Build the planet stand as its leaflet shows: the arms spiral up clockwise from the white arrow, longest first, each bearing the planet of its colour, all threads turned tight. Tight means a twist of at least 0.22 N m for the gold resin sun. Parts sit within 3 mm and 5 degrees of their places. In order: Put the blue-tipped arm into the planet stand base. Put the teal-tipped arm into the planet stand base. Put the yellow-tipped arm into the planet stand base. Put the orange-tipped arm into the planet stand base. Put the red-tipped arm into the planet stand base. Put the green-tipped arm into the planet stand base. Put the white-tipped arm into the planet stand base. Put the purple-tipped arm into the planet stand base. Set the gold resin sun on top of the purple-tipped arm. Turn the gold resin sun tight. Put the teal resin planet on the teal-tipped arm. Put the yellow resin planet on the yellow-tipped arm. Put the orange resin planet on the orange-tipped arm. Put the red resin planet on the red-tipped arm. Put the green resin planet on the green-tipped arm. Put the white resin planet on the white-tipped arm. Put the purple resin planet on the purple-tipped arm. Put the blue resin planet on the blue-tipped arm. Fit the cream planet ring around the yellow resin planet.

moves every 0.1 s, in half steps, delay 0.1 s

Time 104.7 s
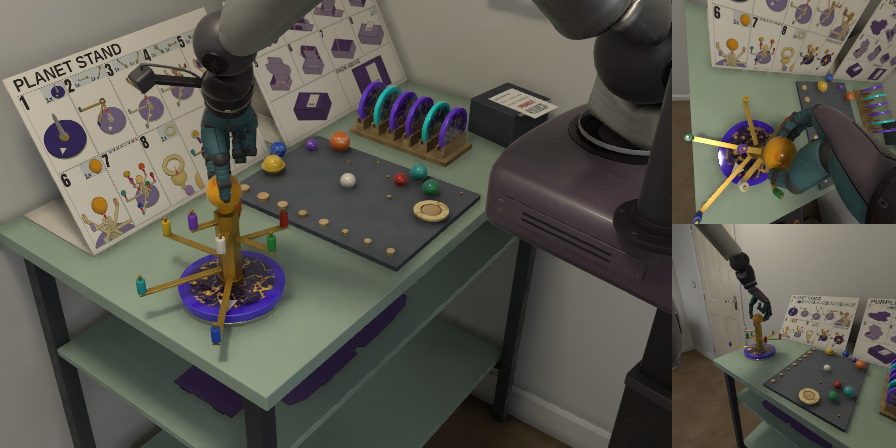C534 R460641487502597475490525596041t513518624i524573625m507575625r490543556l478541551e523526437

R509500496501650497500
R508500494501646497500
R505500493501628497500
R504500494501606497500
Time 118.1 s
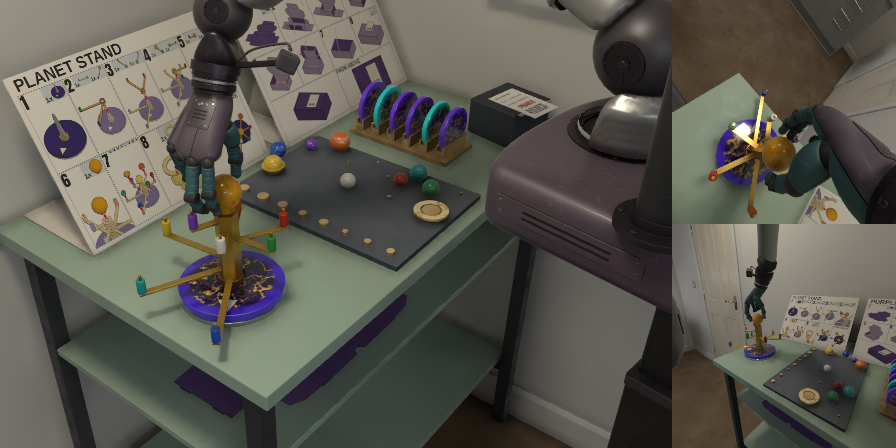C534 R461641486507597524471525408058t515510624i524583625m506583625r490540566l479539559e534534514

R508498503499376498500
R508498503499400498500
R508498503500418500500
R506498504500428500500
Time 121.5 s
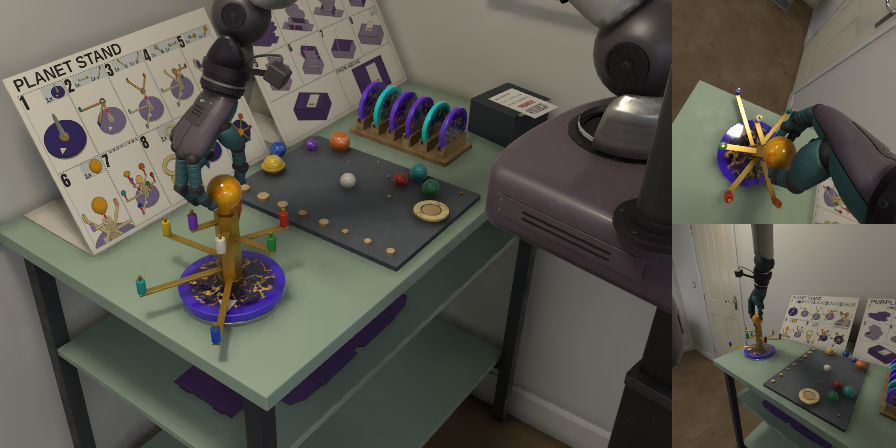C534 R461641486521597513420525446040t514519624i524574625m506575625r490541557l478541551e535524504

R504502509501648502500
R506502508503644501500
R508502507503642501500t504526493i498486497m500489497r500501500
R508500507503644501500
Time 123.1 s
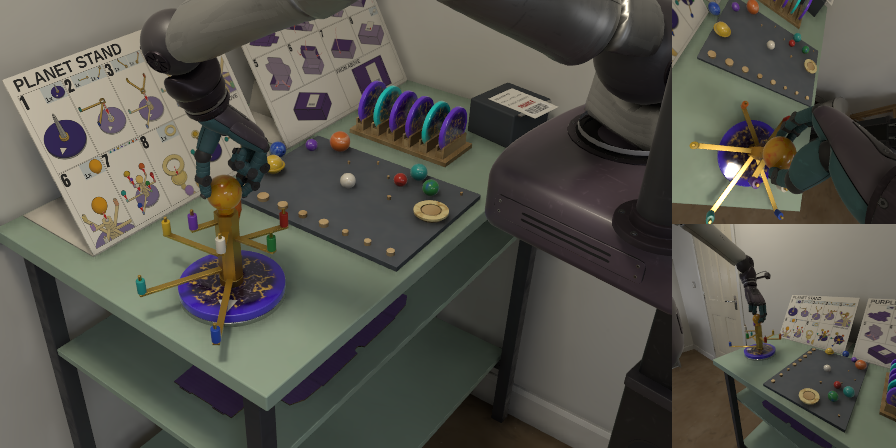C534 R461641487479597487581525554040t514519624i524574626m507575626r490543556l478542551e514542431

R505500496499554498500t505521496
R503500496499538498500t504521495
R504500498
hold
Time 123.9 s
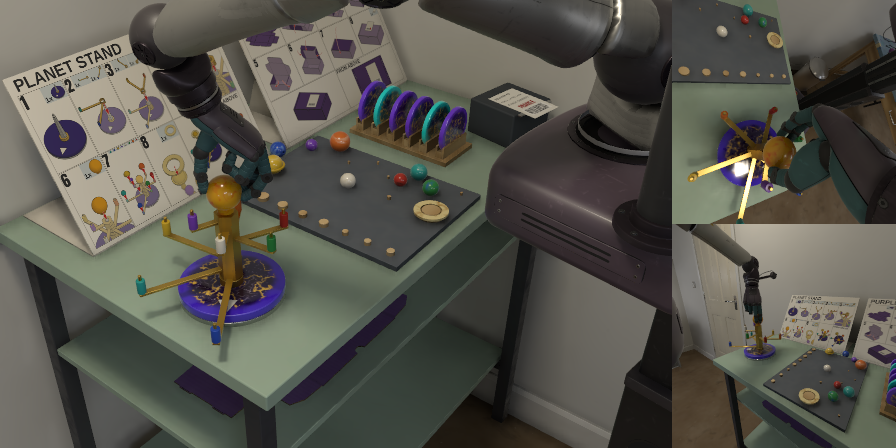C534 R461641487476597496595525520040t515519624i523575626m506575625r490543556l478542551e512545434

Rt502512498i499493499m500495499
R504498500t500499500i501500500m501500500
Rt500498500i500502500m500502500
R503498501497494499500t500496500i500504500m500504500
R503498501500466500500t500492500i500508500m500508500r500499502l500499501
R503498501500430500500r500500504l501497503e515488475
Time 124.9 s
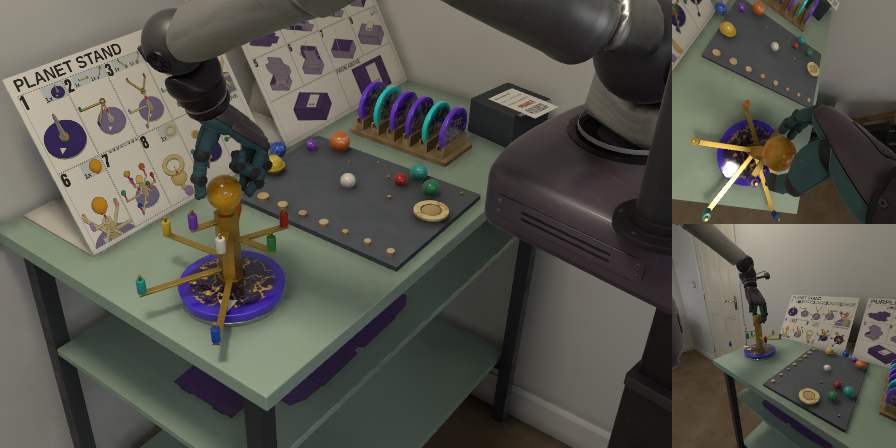C534 R461641487482597482568525569058t514510624i524583626m506584626r490540561l478540555e515541430

R496498502502346499500r500500502
R497498499503346501500r500500502
R497498499501346502500
R498498496501346502500r500501502
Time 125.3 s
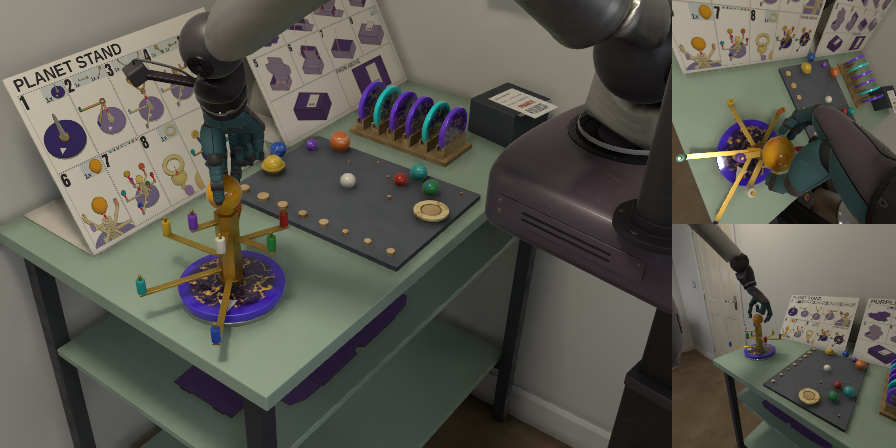C534 R461641488502597475495525597058t514510624i524583626m506583626r490539565l478540559e521530432

R498498496501348502500
R497498495501348502500
R497496495501352502500
R497494495500354504500
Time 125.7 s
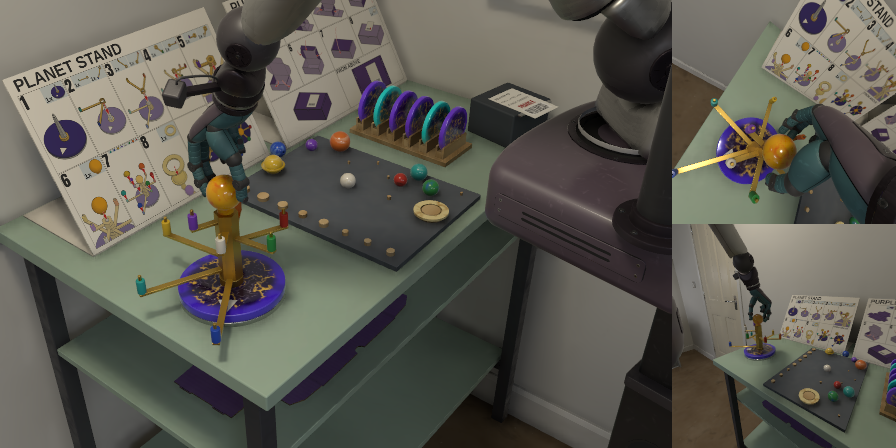C534 R461642487521597484425526561058t514510624i524583626m506583626r490540566l478540559e525518452

R499492494497356504500
R499492494497356504500
R500490496497354504500
R500490496497352504500
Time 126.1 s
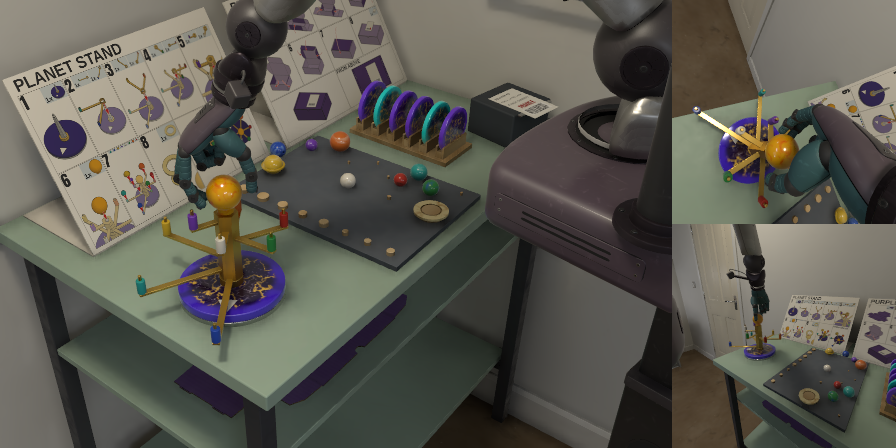C534 R461642487526596503404526490058t514510624i524583626m506583626r490540566l478540559e531516484

R503492496497348504500
R505494497496348502500
R506494499496348502500e494590588
R507496501496348500500
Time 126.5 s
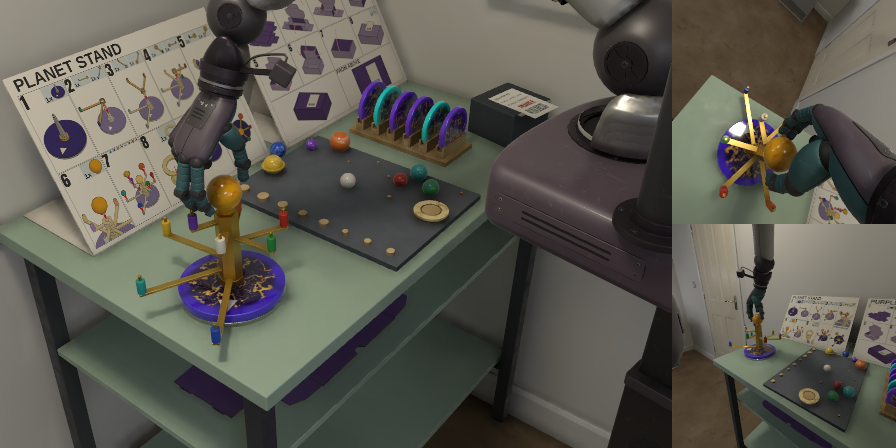C534 R461641486515597521443526422058t514510624i524583626m506583626r490540566l478540559e535527509

R510496502497352499500
R510498502497358499500
R510498502497378499500
R508500503499400498500
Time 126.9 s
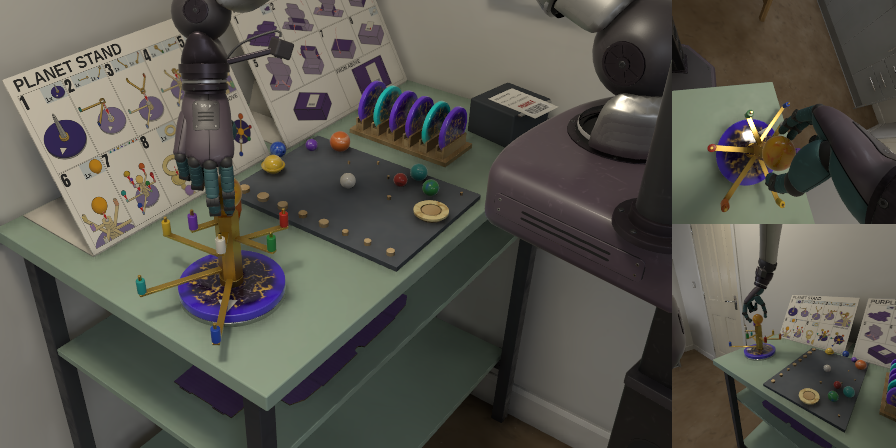C534 R461641487495597524516525404058t514510624i524583626m506583626r490540566l478540559e531539516

R507500501499418498500
R505498502500430500500
R505498502500444500500
R505498502500462500500
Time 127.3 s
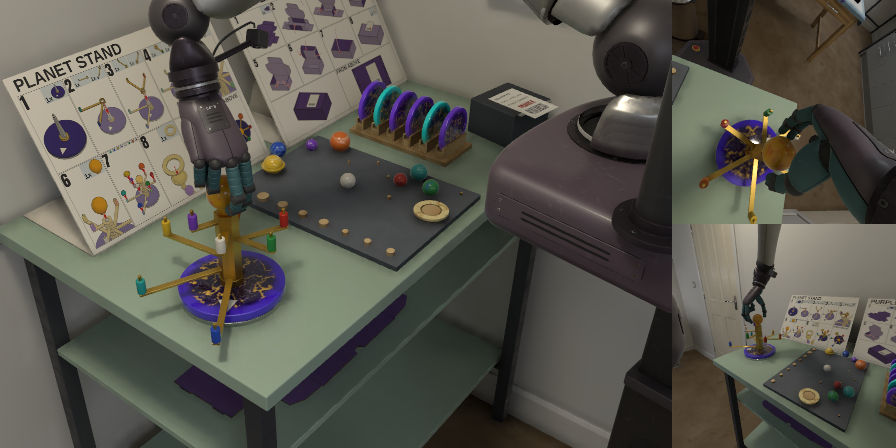C534 R461641487485597519557524422058t514510624i524583626m506583626r490540566l478540559e527545515

R503498501502478499500
hold
hold
hold
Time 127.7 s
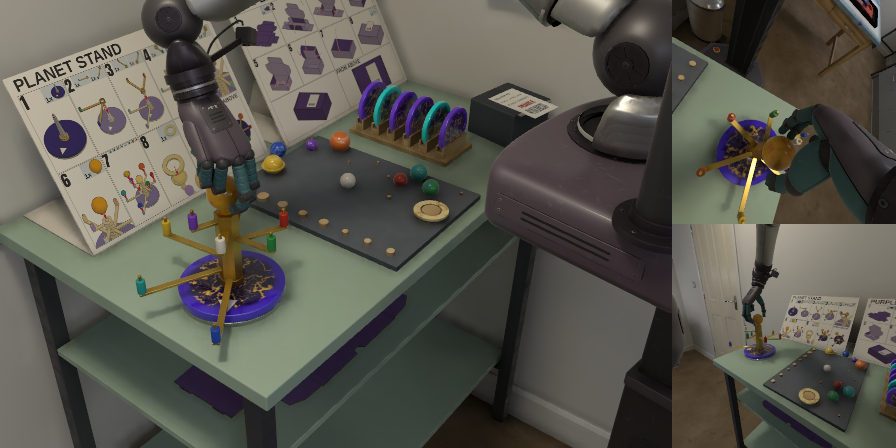C534 R461641487483597517567524430058t514510624i524583626m506583626r490540566l478540559e526546514

hold
Rt501508500i500493500m500491500
R504498500t501512500i500489500m500489500
Rt500507500i500492500m500496500
Rt500509499i500497499m500496498r500500499l501500499
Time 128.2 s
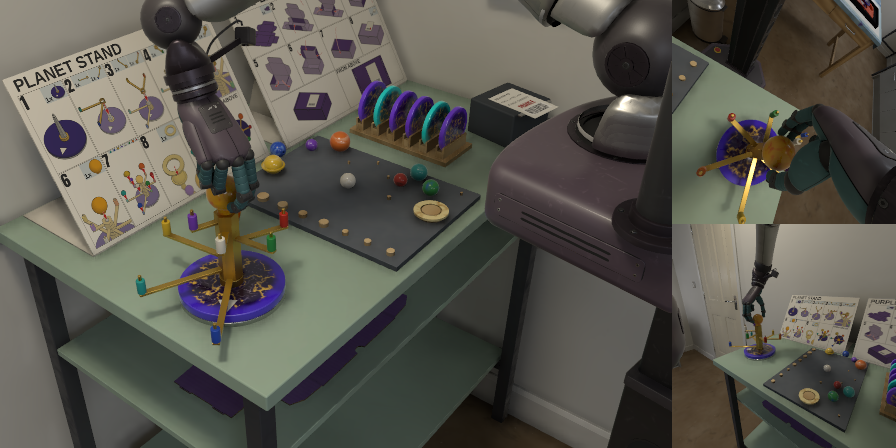C534 R461641487483597518567524430046t515516624i524578626m506576626r490540566l478540559e525546514

Rt502522495i499492498m500490496r500500497l501500498
Rt503534489i498485496m500484494l501500497
R504498500500510500500t503533490r500500497
R504500498500542500500t504534489i498482496m500481494r500500497l500500498
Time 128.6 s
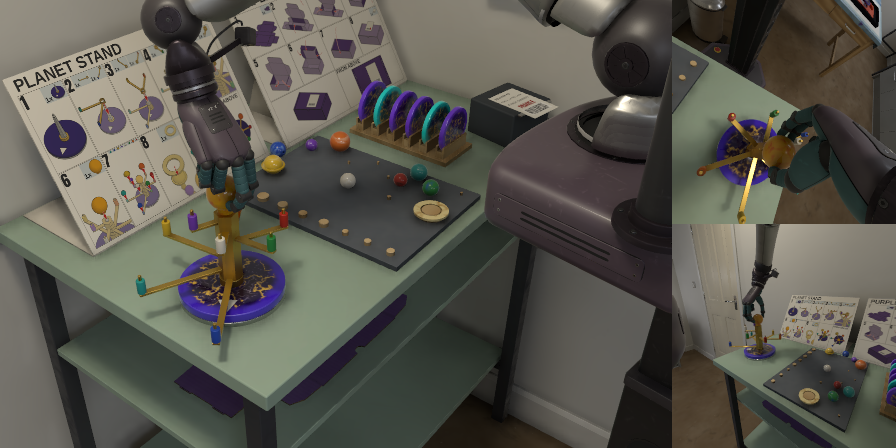C534 R461641487483597518567525430041t515520624i523576625m506575625r490540564l479540557e525546514

R501500497498578501500r500500497l500500498
R498502496498612501500t504533490m500482495r500500497l500500498
R497500499498634501500t504531491i499484497m500484496r500500497l500501498
R497500499498648501500t503529492i499486497m500485496l500501498
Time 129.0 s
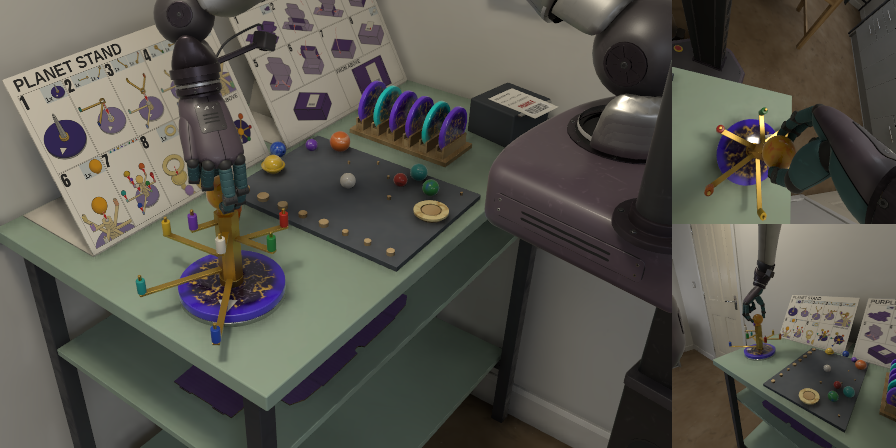C534 R461641487491597523533525409041t515519624i524575625m506575625r490540560l479540555e528543515

R498502501498654501500t503526493i499487498m500486496r500501497l500501498
R496502502498654501500t503524494i498489498m499487496l500501498
R499502503498654501500t503522495m499488497l500501498
R500502504498654501500t503522495i498490498m500489497r499501499
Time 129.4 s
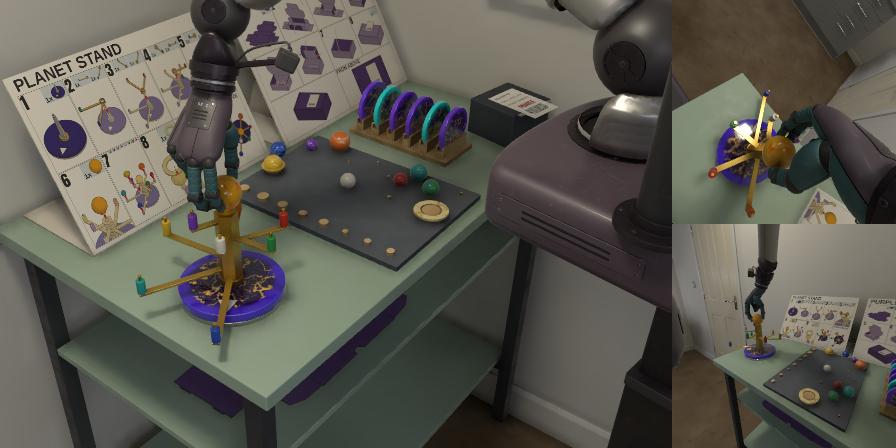C534 R461641487511597523456525414041t515519624i524575625m506575625r490541557l478541552e534533514

R500502504498656501500
R501502506499656503500t504524494i499489498m500488497r499501499
R504502507501654502500t504527493i499488498m500487496r500502499
R505502506501650502500t505529492i499487498m500486496
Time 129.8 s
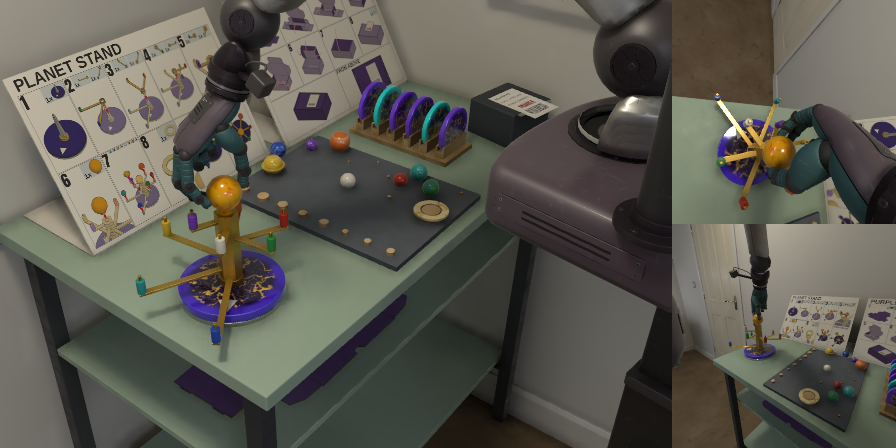C534 R461641487525597506407525475041t514519624i523575625m506575625r490542556l478542551e534521498

R505502506501646502500t505530491i499486497m500485495
R507502505501644502500t505531491m500485496
R507500505503646501500t504530492
R509500505503648501500
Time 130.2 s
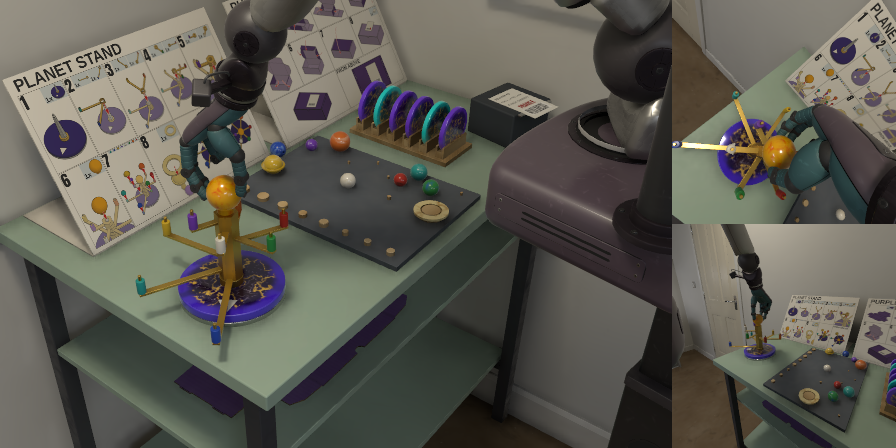C534 R461641487522597486417526549041t515519624i524575625m506574625r490543556l478542551e528516467

R508500503504652500500
R510500502504652500500t503528493i498487498m499487497
R509500500504654500500t503527493i498488498
R508500498504654500500t503526494i498489498m500488497
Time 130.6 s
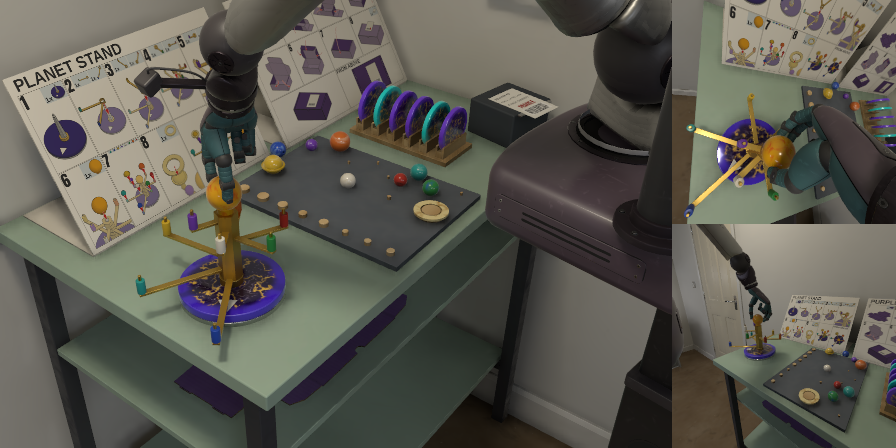C534 R461641487505597475479526594041t516519624i524575625m506574625r490543556l478542551e523524439

R510500497502654499500t502525494m500489497
R507500496502648499500t502524494
R507500496501640497500
R506500495501618497500
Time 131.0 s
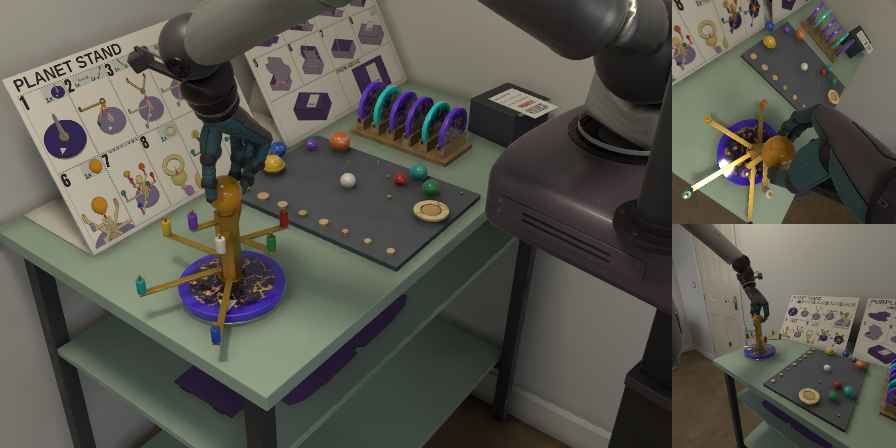C534 R461641487485597480555525580041t515519624i523575625m506574625r490543556l478542551e518537429

R505500497499596498500t503525494
R505500497499580498500
R505500497500570500500e480528514
R504500498500554500500
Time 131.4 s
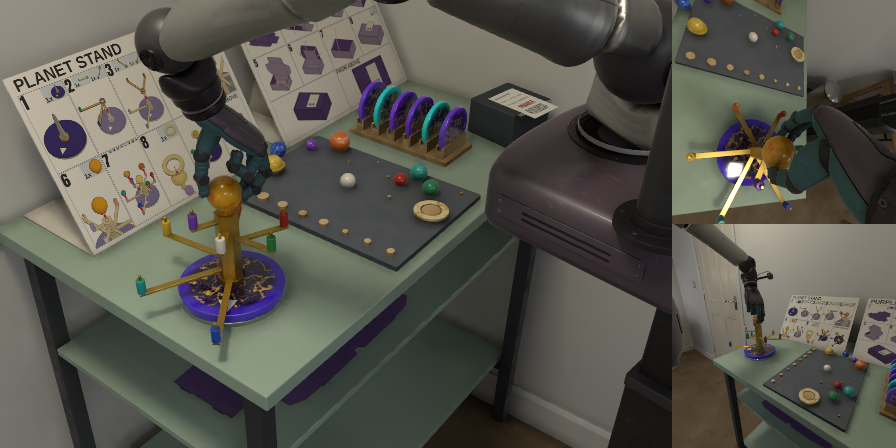C534 R461641487477597490588525540041t515519624i523575625m506574625r490543556l478542551e513543431

R504500498500536500500
R504500500499520498500
hold
hold
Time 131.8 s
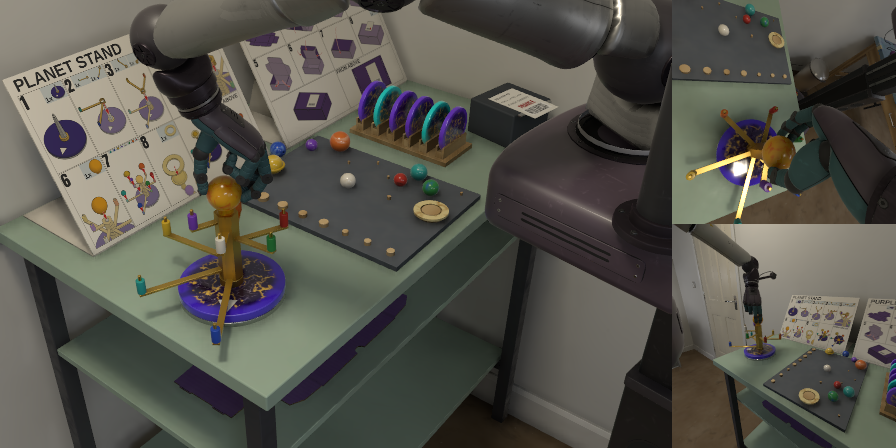C534 R461641487476597495595525521041t515519624i523575625m506574625r490543556l478542551e512546433

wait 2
R504498500t502514497i499494499m500493498
Rt500501500i500499500m500499500
Rt500498500i500502500m500502500
R504498498500494500500t500497500i500504500m500504500
R503498501500466500500t500493500i500509500m500509500r500499502l500499501
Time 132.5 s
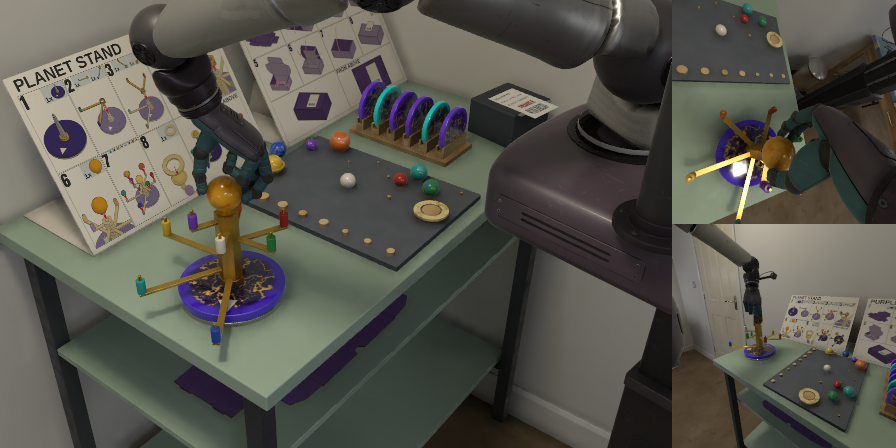C534 R462641487476597495595524520045t515516624i523576625m506576625r490543556l478542551e511546433

R501498502501430502500t500493500i500506500m500507500r500498504l500498504
R500498504501392502500t500495500r500497505l501497504
R499496503501368502500t500499500m501501500r500499506l501499505
R499498503500354500500t500501500
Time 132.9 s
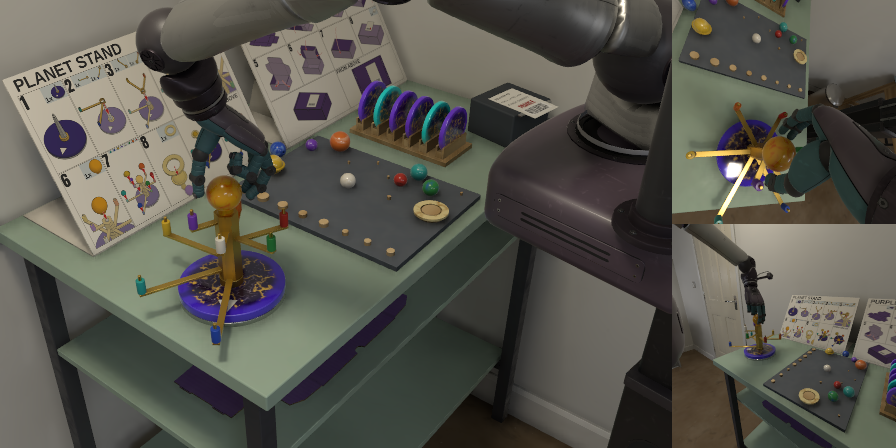C534 R461641487479597486580525554059t515509624i523583625m506583625r490541560l478539555e514543431

R497496504502350499500r500501503l500500503
R496498502502346499500r500500502
R496498500503346501500r500500502l500500502
R497498499501346502500
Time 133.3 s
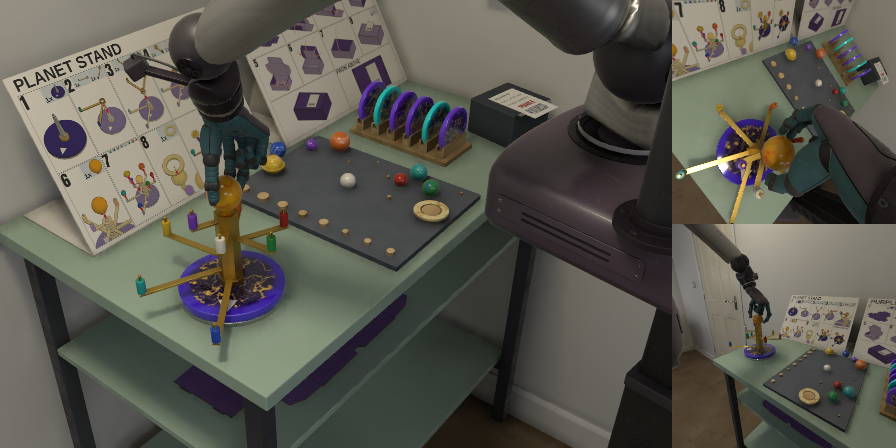C534 R461641487497597475515525596058t515510624i523583625m507583625r490541564l478539558e520534430

R496498497501346502500r500499501
R496498497501346502500r500499501
R497498495501348502500
R497496495499352503500
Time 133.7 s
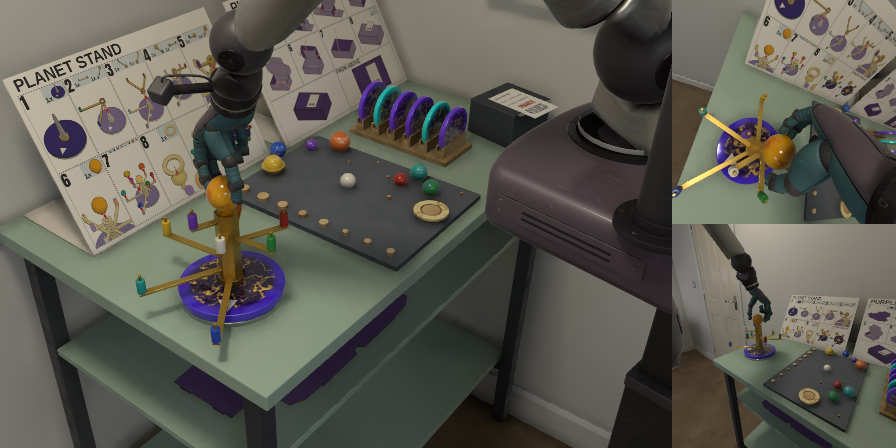C534 R461642487517597481439526575058t515510624i523583625m507583625r490540566l478539559e524521445

R496494493500354504500
R497492495498356505500
R497490495498356505500
R500490496497354504500
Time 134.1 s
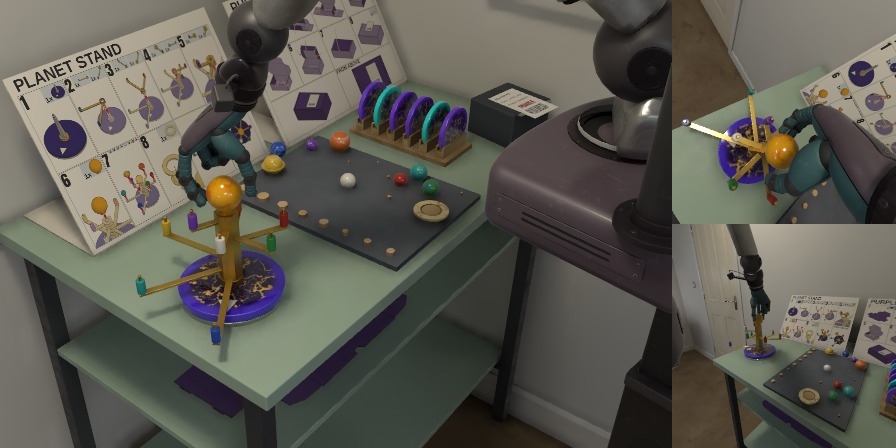C534 R461642486526597498404526509058t515510624i523583625m507583625r490540566l478539559e529516476

R500490496497352504500
R503490496497350504500e523580649
R504492498496348502500e509588618
R506494499496348502500e494590588
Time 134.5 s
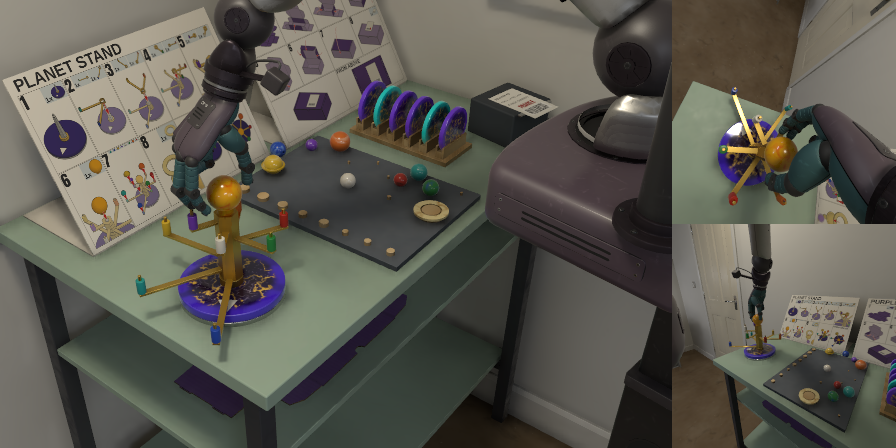C534 R461641486519597518427526436058t515510624i523583625m507583625r490540566l478539559e534524504

R507496501496346500500
R510498502497352499500
R510498502497360499500
R508498503499382498500
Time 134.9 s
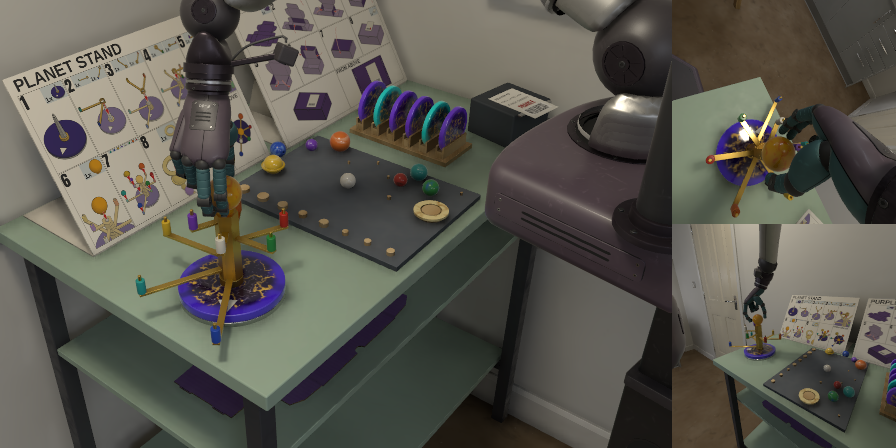C534 R461641486500597525498525403058t515510624i523583625m507583625r490540566l478539559e533537515

R508498503499404498500
R505498502499422498500
R505498502500432500500
R504498500500446500500
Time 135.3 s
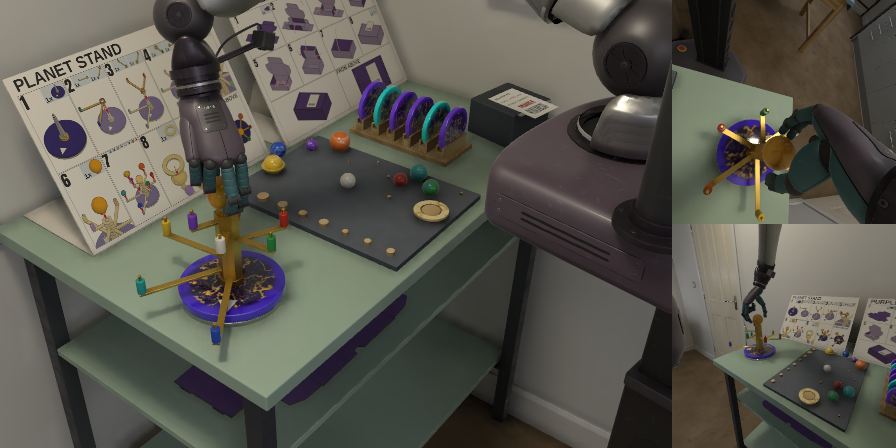C534 R461641487488597521548524416058t515510624i523583625m507583625r490540566l478539559e528544515

R504500500500464500500
R504500500500480500500
R504498500
hold
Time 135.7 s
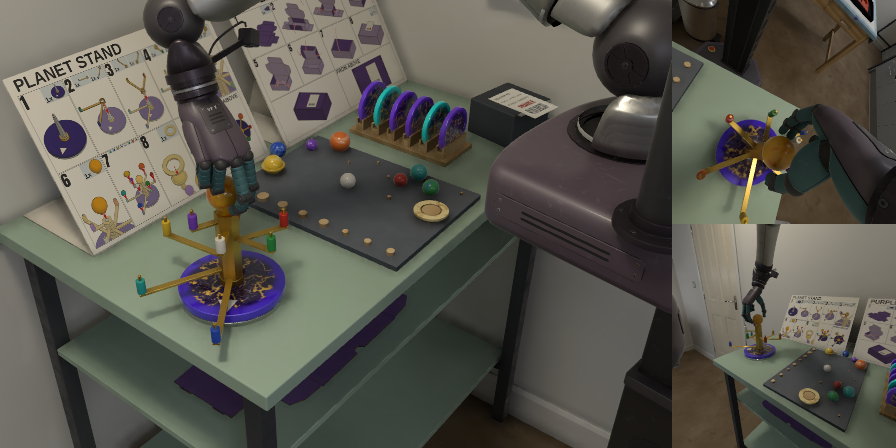C534 R461641487484597518564524427058t515510624i523583625m507583625r490540566l478539559e526546514

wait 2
Rt500503500i500498500m500497500
Rt500508500i500491500m500491500
Rt501511499i500495500m500495499r500500499l501500499
Rt500504500i500495500m500495500r500501500l501500500
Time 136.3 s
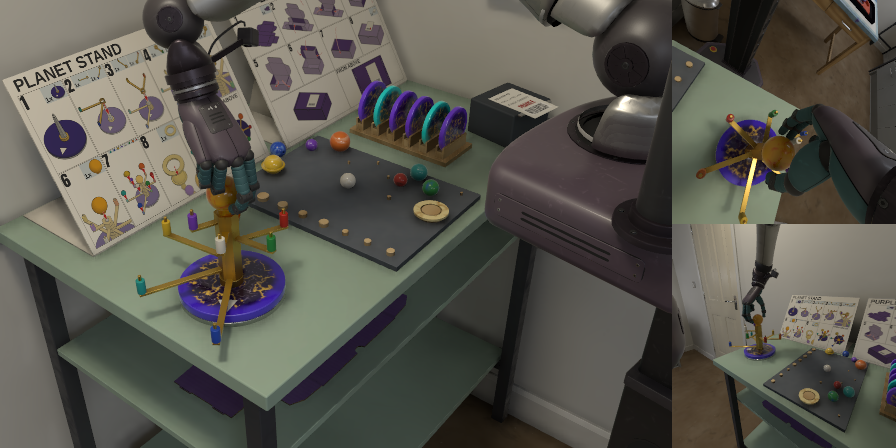C534 R461641487484597518565524428052t515513624i523580625m507580626r490540566l478539559e526545514

Ri500499500m500499500
Rt501513498i500492499m500492498r500500499l500500499
Rt502527494i499486498m499486496r500500497l500500497
Rt503535489i498482496m499483494
Rt503533490m499484495r500500497
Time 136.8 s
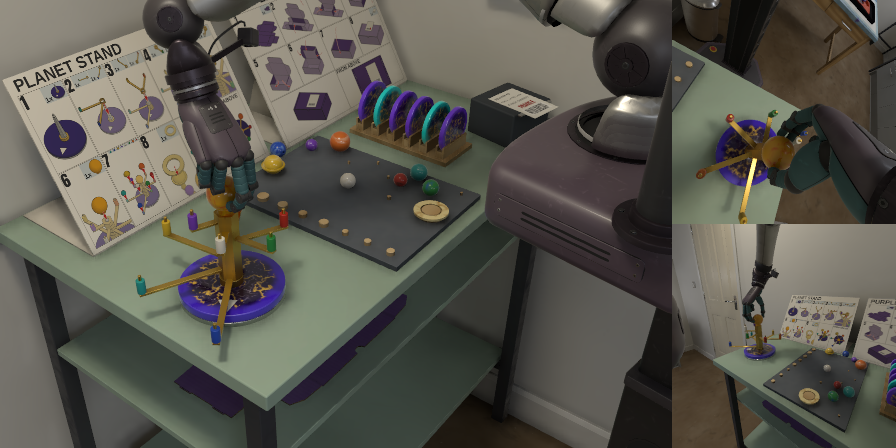C534 R461641487483597518565524428042t515519624i524576625m506575625r490540565l479539558e526545514

R502500499500524500500t503535489i498481496m500482495r500500497l501501498
R501502497500558500500l501501498
R499502498500598500500t503532490m500483495r500500497l500501498
R497502499500626500500t503530491i498484496m500485495r500500497l500500498
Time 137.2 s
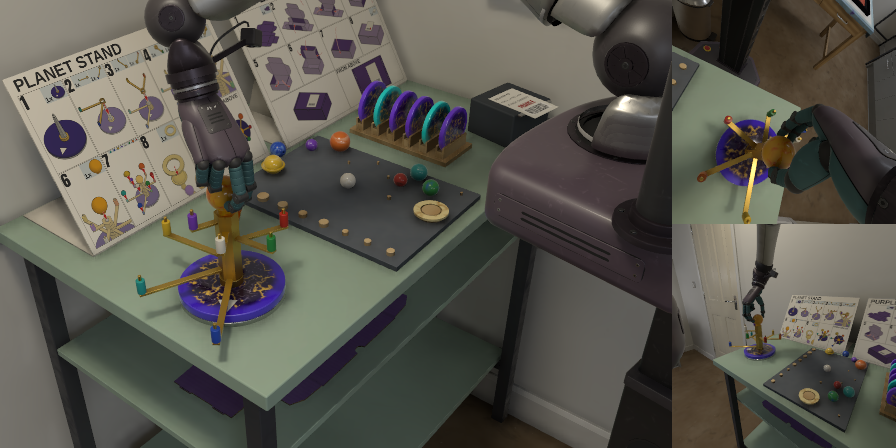C534 R461641486485597520557524422040t515519624i524575625m506574625r490540561l479540555e526545514

R497502499500644500500t503526493i498486497m499487496l500500498
R496502502498652501500t503523495i499488498m500489497r500501497l500500498
R497502504498654501500t503522495i499489498l500501498
R497502504498654501500t503521495m500490497
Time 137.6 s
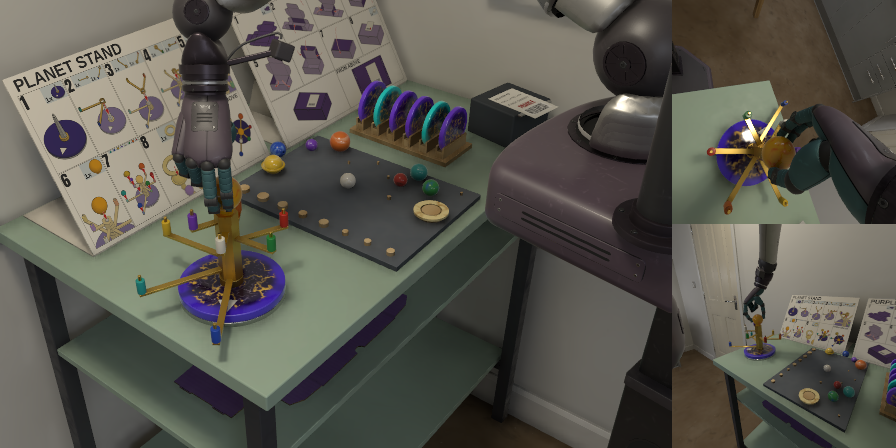C534 R461641486502597525492525404041t514518624i524574625m506574625r490541558l479540552e532538515

R498502505498654501500t503521496i498490498r499501499l500501499
R501502506498654501500t503522495i498489498
R504502507499652503500t504526494i498488498m500488497r499502499
R505502506501650502500t504529492i499486497
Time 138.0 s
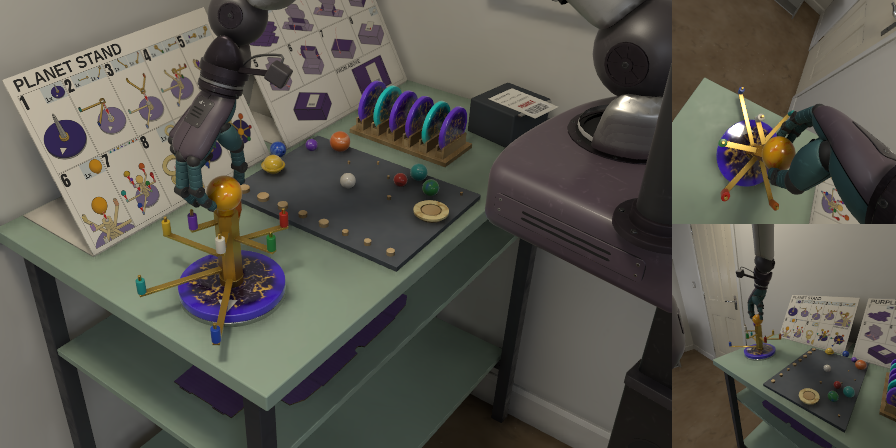C534 R460641487520597515423525441041t514518624i523574625m506574625r490542556l478542551e535525505

R505502506501648502500t505530492m500487496
R508502507501646502500
R508502507501644502500m499486496
R510502506503648501500
